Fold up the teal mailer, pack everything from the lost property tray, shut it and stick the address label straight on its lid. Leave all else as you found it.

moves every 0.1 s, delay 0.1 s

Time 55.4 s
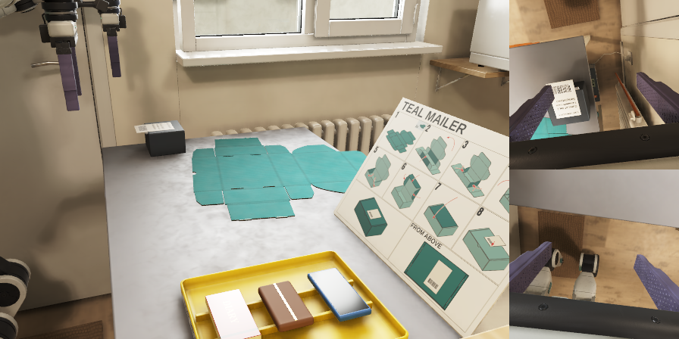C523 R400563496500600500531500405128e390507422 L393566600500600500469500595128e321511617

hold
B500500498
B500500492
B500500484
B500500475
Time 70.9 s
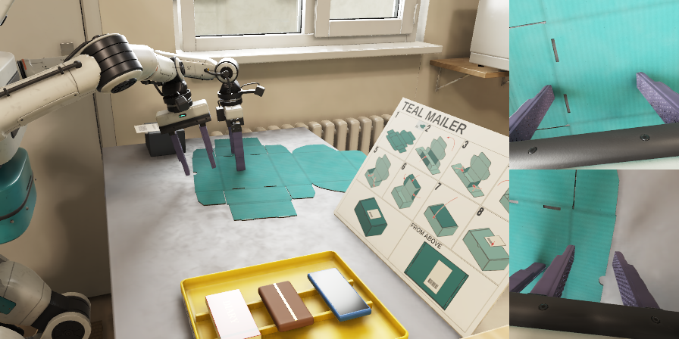C523 R466616520526596504405526486059e440533446 L489623557510600502516500401128e409551554

R508506502
R512502502
R512501502
R509496502
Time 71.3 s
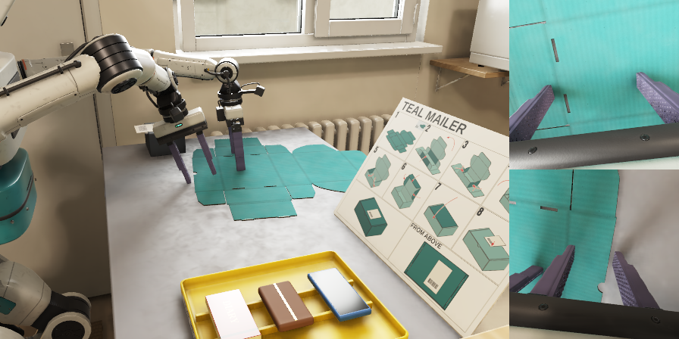C523 R467620521531595505406531486059e440534446 L489623557510600502516500401128e409551554

R506492502
R507490502
R508490503
R511491503499500501500
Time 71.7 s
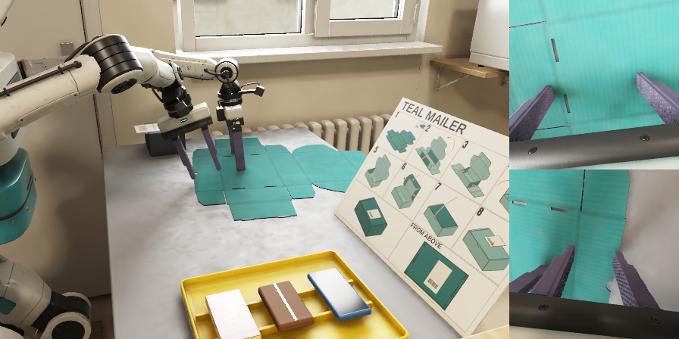C523 R470617521531595505406531486059e440533446 L489623557510600502516500401128e409551554

R513493503499500502500
R515496503499500505500
R516498503498500508486
R514500503498500511500
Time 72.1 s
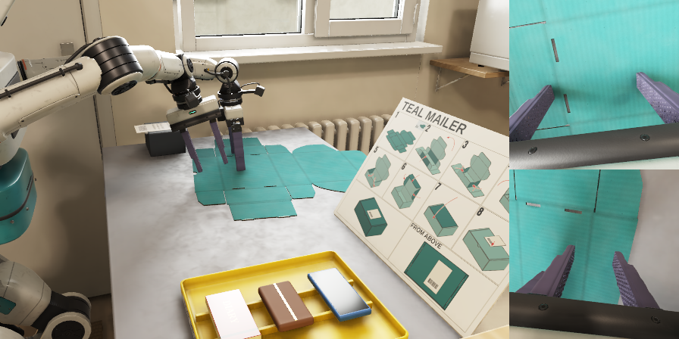C523 R475613522527596504405527486059e440535447 L489623557510600502516500401128e409551554

R509503502498500511473
R502506501499500504500
R496508500500500498500
R497505500501500497500
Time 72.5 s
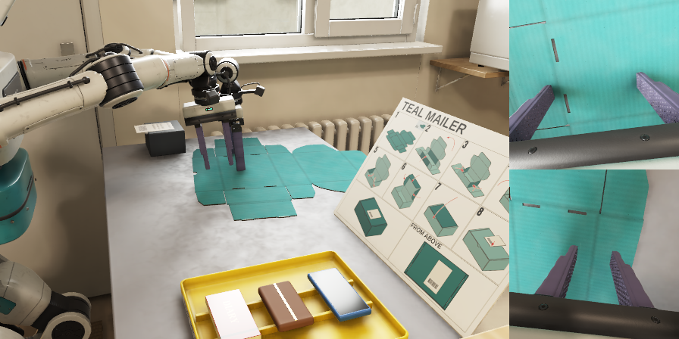C523 R478613522514599502402514485040e439542453 L489623557510600502516500401128e409551554

hold
hold
R502502501500500500488
hold
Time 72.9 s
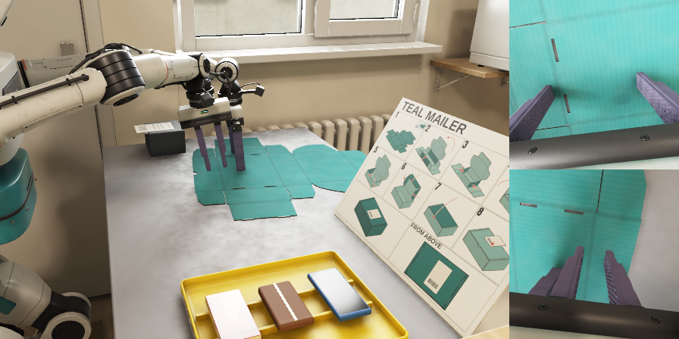C523 R477614522517598503403517485032e440540450 L489623557510600502516500401128e409551554

hold
R502502501500500500480
hold
hold
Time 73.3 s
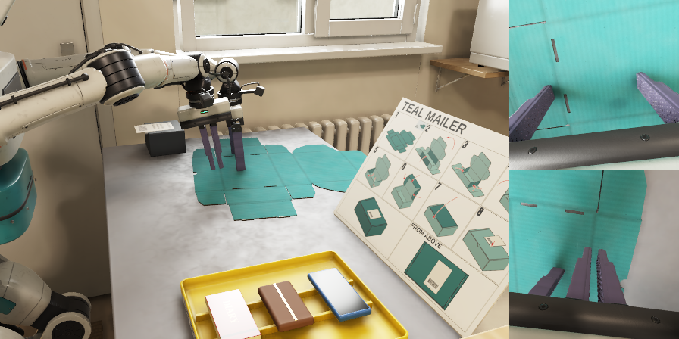C523 R477614522518598503403518485000e440540450 L489623557510600502516500401128e409551554

R501502501
hold
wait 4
R503503502
R503504502
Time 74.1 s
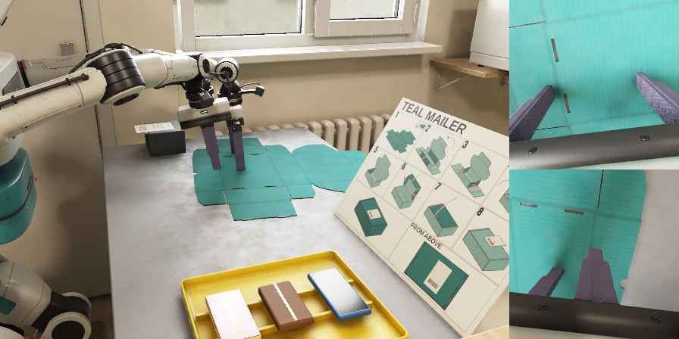C523 R477614522518598503403518485000e440540450 L489623557510600502516500401128e409551554

hold
hold
R501502501499500501510 L499519500
R499502501499500501509 L499513500e499500500
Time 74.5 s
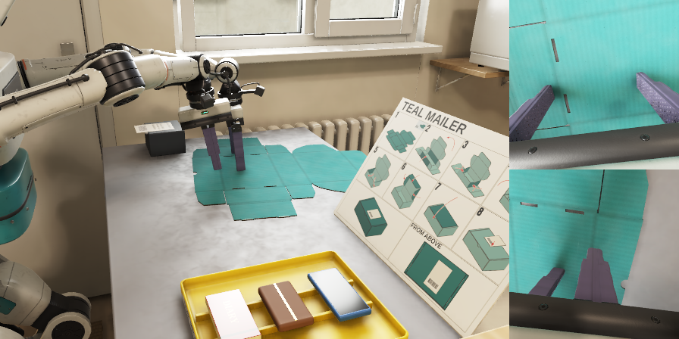C523 R477614522518598503403518485000e440540450 L489623557510600502516500401128e409551554

R497503500500500502515 L499508499
R497502494500499502500 L500506494500500501500
R498501486500498502514 L501506487500499501500
R500500477500497502500 L502506477500497500500
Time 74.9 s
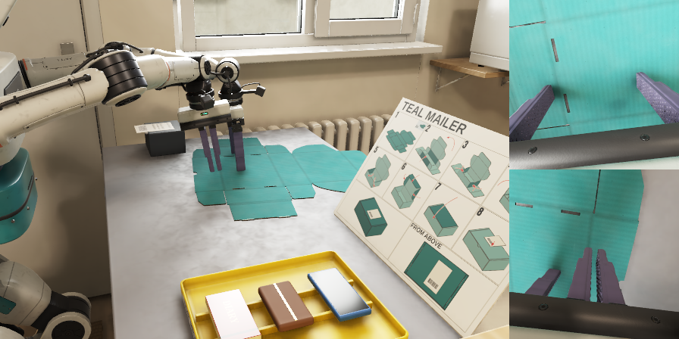C523 R476615521515599503403515484014e441540449 L490623556509600502517500401128e409549553

R502501469499496503508 L501506469500496500500
R499502463499494503500 L497507463500495500500
R494501460499494502507 L493506461500494501500
R489501460499494502500 L486507461500494501500
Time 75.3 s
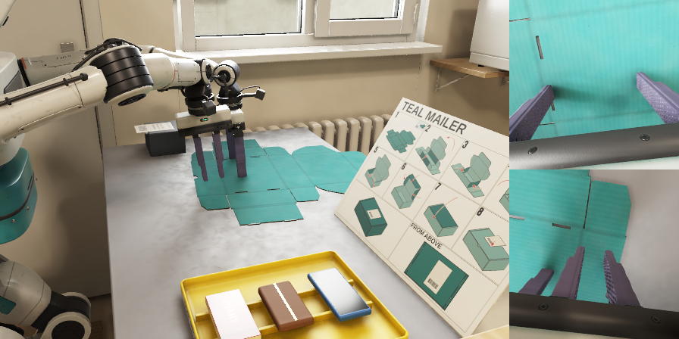C523 R475615506512599503404512477037e447536435 L489623544509600502524500403128e409547552

R484502462499494503508e505487462 L480507463500495501500
R478501465499495503500e502488466 L475507467500496501500
R473501468499496503507 L470507468499496501500
R470501471499496503500 L467507472500496501500
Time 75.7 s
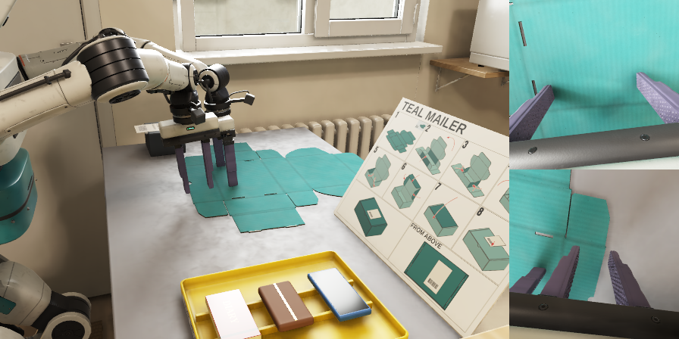C523 R467615490509600504406510469052e449530417 L481623529510599503531500405128e407541553

R468501474498496503508 L465507475500497501500
R466501476498497502500 L464507477499498502500e492485506
R466501477498498502500 L463507478499498503500
R467501479499499502500 L464507479499498502500
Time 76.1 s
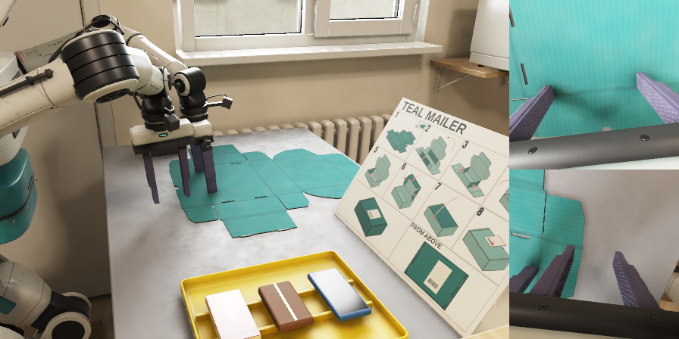C523 R452615478506600503407507463060e449527406 L467623519510599504535500406128e403533557

R469500481 L464507479
R470500480e494491487 L465507477
R472501479499501501500 L468507476499501502500
R478501478499502501500 L476507475499502503500
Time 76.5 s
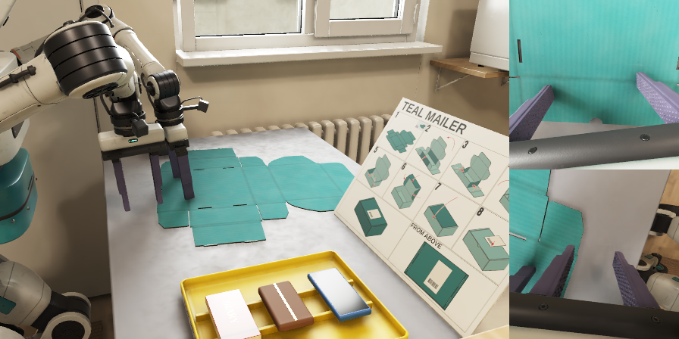C523 R438615469506600502407506463060e447524398 L454623510511599504536500407128e400527558

R486500480500503501500 L484507476499503503500
R493500485500503501500 L491507479
R498501490 L496505484499502502500
R500501495499501500500 L499499492499502502500
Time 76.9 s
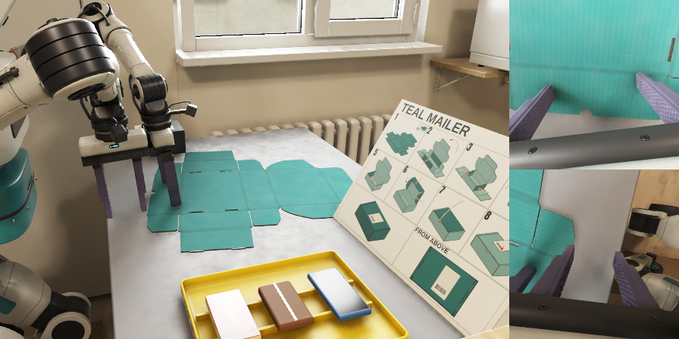C523 R433615462505600502406505467060e445522392 L449623502510599504534500406128e401525554

L501492494499502502496
L512487491499500503500
L523488485499499504494
L529495483498500505500
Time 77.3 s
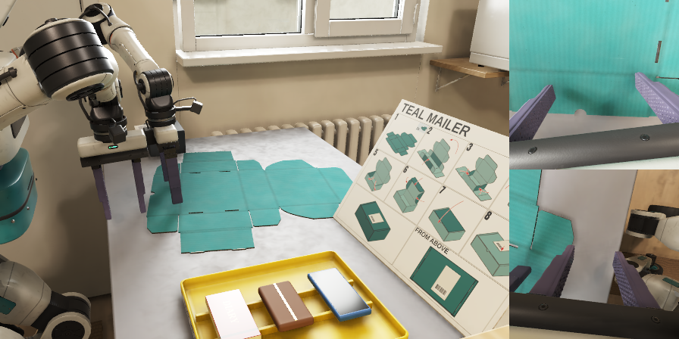C523 R433615461505600502406505467060e445523391 L453619498506600502533500405122e402525552

L530500484498500505500
L531502484498499504500
L529502484498499504500
L518501491499500502500
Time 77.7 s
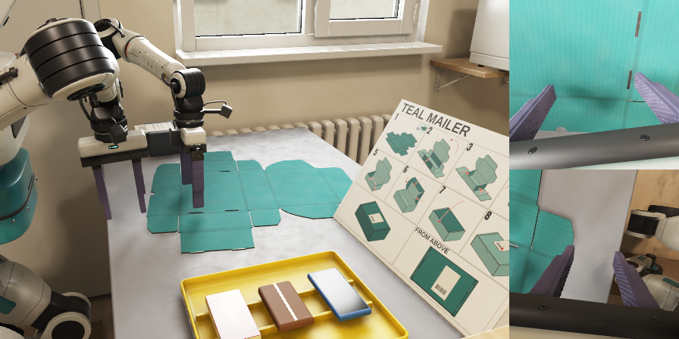C523 R433615461505600501406505467060e445522391 L466619491498600499533500406122e410534540

L506501497500500500497
R500500500
L501500501500500499497
L501500501
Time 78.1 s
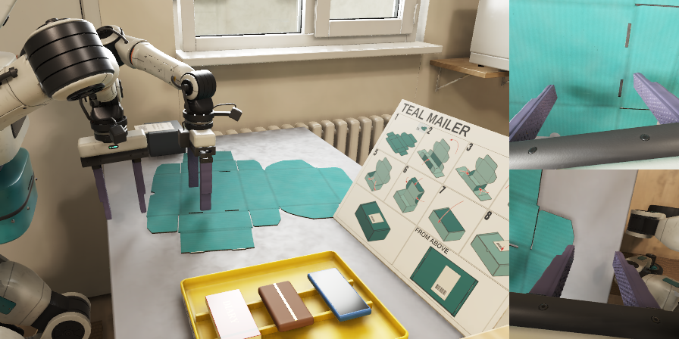C523 R433615461505600502406505467060e445522391 L469619489496600499533500406119e412537534

hold
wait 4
R499499499
R498498499
hold
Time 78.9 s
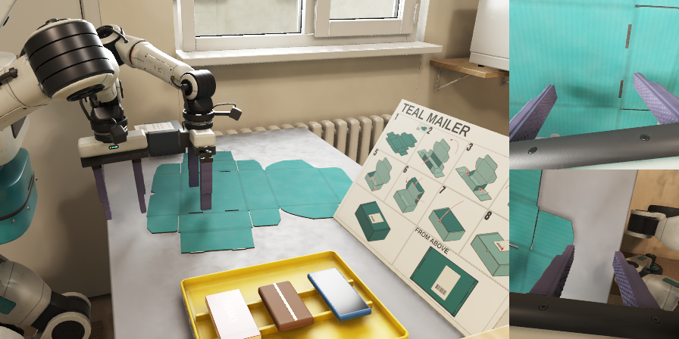C523 R433615461505600502406505467060e445522391 L469619489497600499533500406119e412537535

hold
R501500501 L502500502500501500500
R504501510500502500500 L510501513500504500500
R507502519500504500500 L519502525500507500500
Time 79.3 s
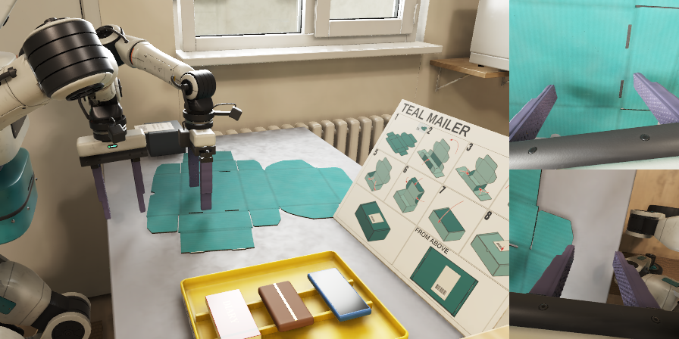C523 R433615461505600502406505467060e444522391 L469619490497600499532500405119e412537535

R508502523500505500500 L523502532500508500500
R508502523500505500500 L523502531500509500500
R508502523501504500500 L522504529500509500500
R508502523501504500500e501500521 L520508526501507500500
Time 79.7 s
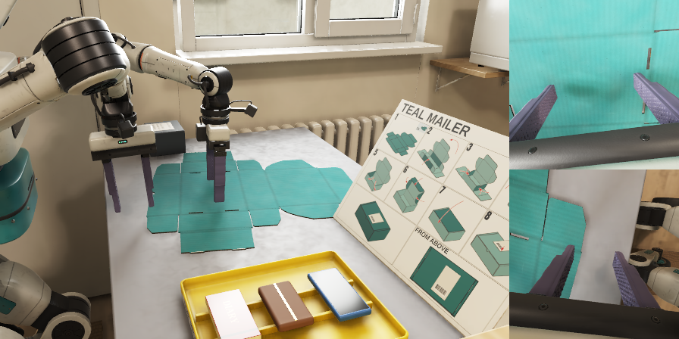C523 R436616470505600501404505474060e446523400 L479620502497600499521500402119e413543535

R509501523500505500500 L512510516501504500500
R509501523500505500500 L504511504
R508502523501505500500 L501511500
R508503522501504500500 L501512499500500499500
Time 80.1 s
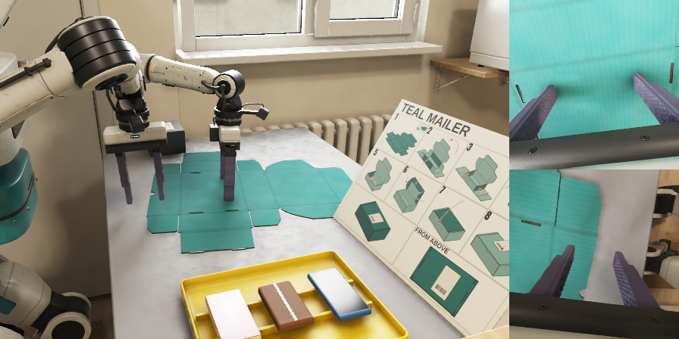C523 R440616480505600500402505481060e447523410 L484623509496600499514500401119e415549531

R508510517500503500500 L501516499
R507516511500502499500 L501519499
R507518506
R507516502
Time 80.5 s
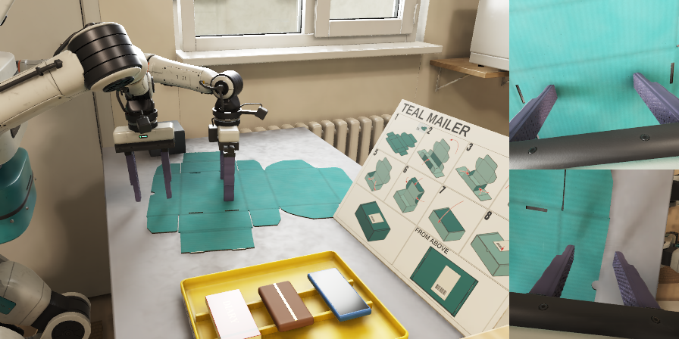C523 R442620488505600500401505486060e448526418 L484623509498600500514500401119e415549532

R510510502
R512503502
R512502502 L501519499
R510501501
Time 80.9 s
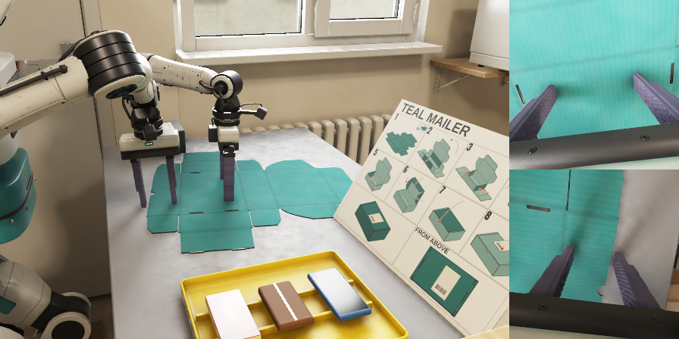C523 R445624488505600501401505486061e449529419 L484623509498600500514500401119e415549532

hold
hold
hold
R507495501
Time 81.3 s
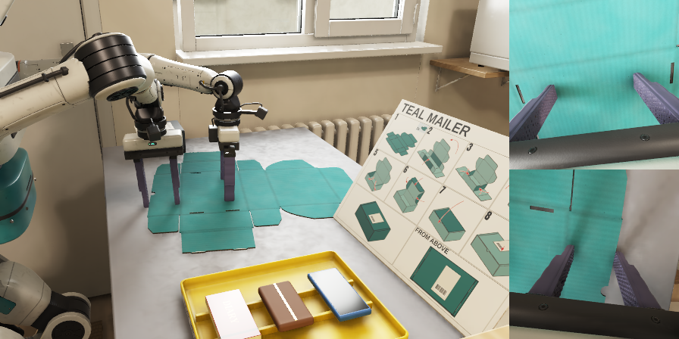C523 R446624488505600500401505486061e449530418 L484623509498600500514500401119e415549532

R509488501
R502503500500500500500 L502503501500500500500
L500502501500500501500
hold
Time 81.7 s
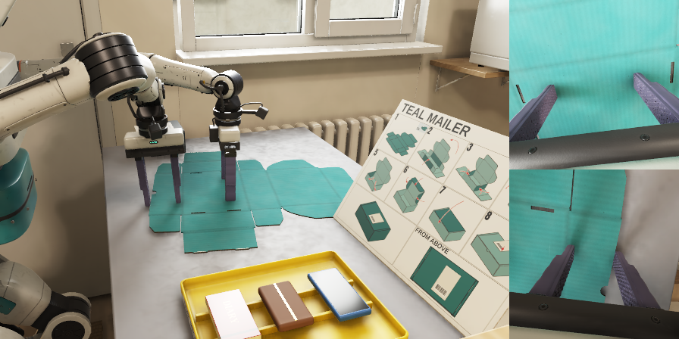C523 R447624488504600500401504486060e449530418 L485623510498600500514500401119e415549532

R500500500500500500500
hold
hold
R499501501 L499504499
R499502501501500499500 L498507499
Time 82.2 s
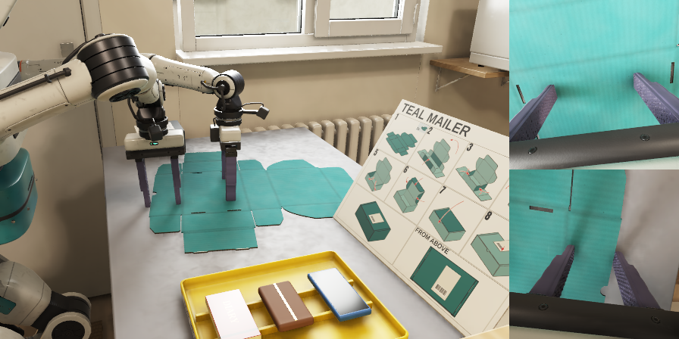C523 R447624488504600500401504486060e449530418 L485623510498600500514500401119e415549532

L497509499
R501502500500500499500 L497512499
R502502500 L496514499
R503502500 L496515499
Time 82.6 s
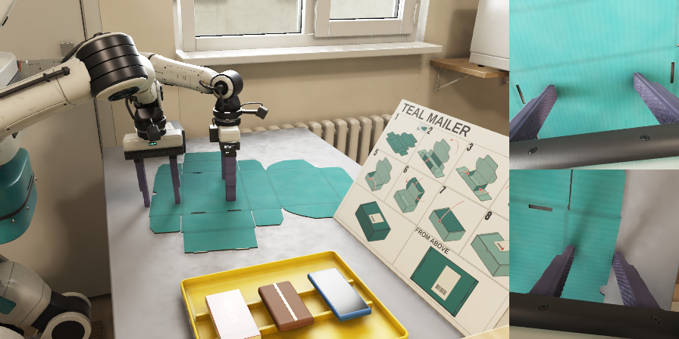C523 R447624489506600501401506486060e449529418 L485623510499600500514500401119e415548533

R504502500 L495516499
R506502500
R507502500
R507501501
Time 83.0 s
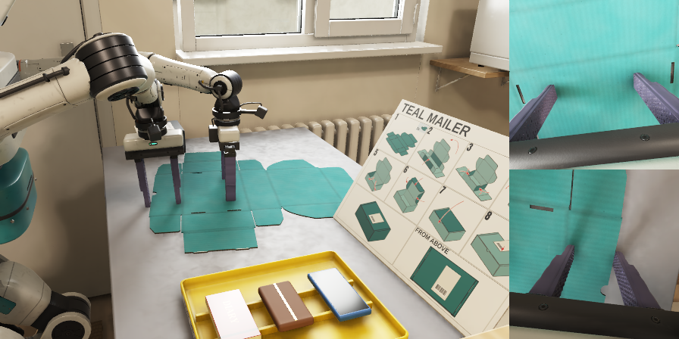C523 R447624489505600501401505486061e449530418 L485623510500600500514500401119e414548533

R507500501
hold
hold
R508494501
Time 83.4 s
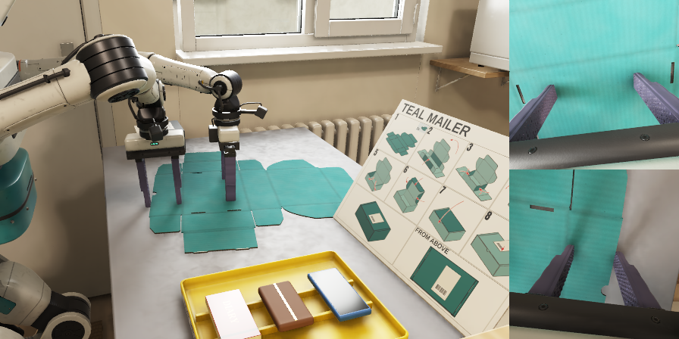C523 R447624489505600501401505485062e449530418 L485623510500600500514500401119e414548533

R509488501
R510483501500500497500
R512480502501500495500
R515479502501501493500
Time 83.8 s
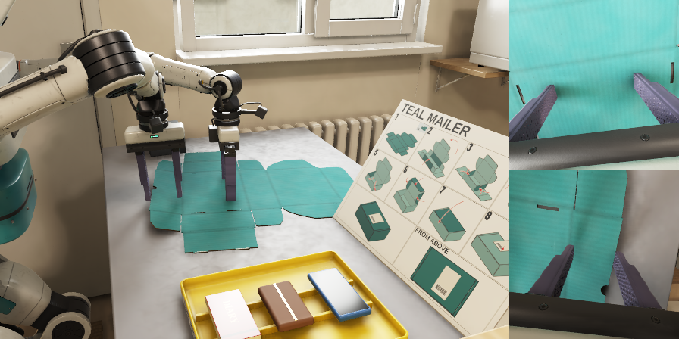C523 R448618489506600501401506485062e449528417 L485623510500600500514500401119e414548533

R513481502501501492500
R499493500502500490500
R483508497502500488500e489482507 L496516499
R480519497502500488500
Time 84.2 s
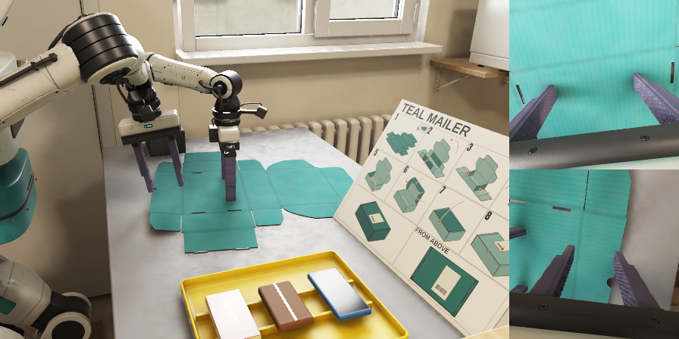C523 R448613489518598503403518486060e446523416 L485623510500600500514500401119e414548533

R490522499501500489500 L497515499
R501515500501500494500
R508506502
R511502502
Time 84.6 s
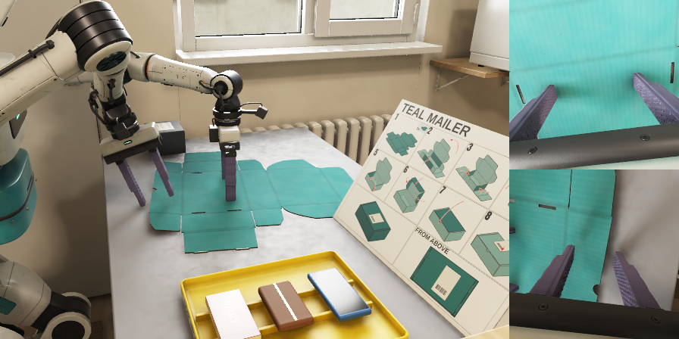C523 R444620488531595505406531486060e443519423 L485623510500600500514500401119e415549532

R511500502
R509495501
R507491501
R509488501
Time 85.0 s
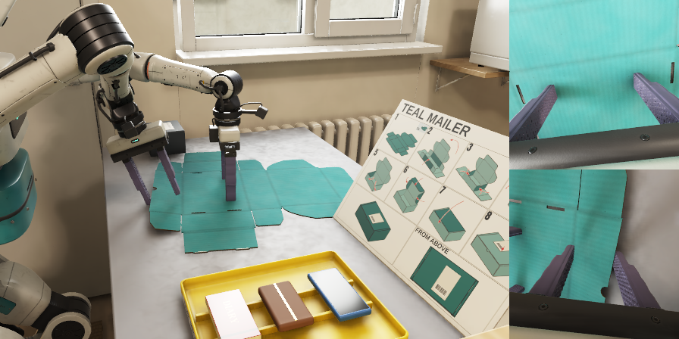C523 R448619489530595505406530486061e444520421 L485623510500600500514500401119e415549532

R511489502
R514490502500500500500
R518491503499500501500
R522494503499500503500
